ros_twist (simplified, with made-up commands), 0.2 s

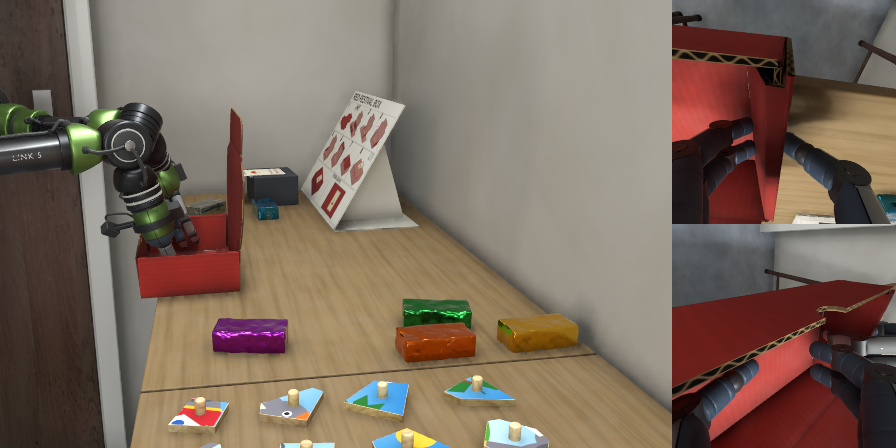R 465 -9 38, 23 67 -71, -17 74 65, 47, tips 0 -32 145, 12 32 147, -12 32 147. L 482 130 31, 34 1 -94, -4 100 0, 20, tips 0 4 143, 12 -35 146, -12 -32 146. Base. Camera 526 -1176 394, 18 95 -26, 98 -19 0

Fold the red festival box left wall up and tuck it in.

right_twist: {linear: {x: 0.000, y: 0.000, z: 0.000}, angular: {x: 0.00, y: 0.00, z: 0.00}}
right_gripper: {position: 0.077}
right_thumb: {thumb_x: 0.000, thumb_y: 0.000, thumb_z: 0.000}
right_index: {index_x: 0.000, index_y: 0.000, index_z: 0.000}
right_middle: {middle_x: 0.000, middle_y: 0.000, middle_z: 0.000}
left_twist: {linear: {x: 0.002, y: 0.001, z: 0.010}, angular: {x: 0.00, y: 0.00, z: 0.00}}
left_gripper: {position: 0.000}
left_thumb: {thumb_x: 0.000, thumb_y: -0.034, thumb_z: -0.023}
left_index: {index_x: 0.000, index_y: 0.037, index_z: -0.011}
left_middle: {middle_x: 0.000, middle_y: 0.034, middle_z: -0.011}
cmd_vel: {linear: {x: 0.000, y: 0.000}, angular: {z: 0.00}}
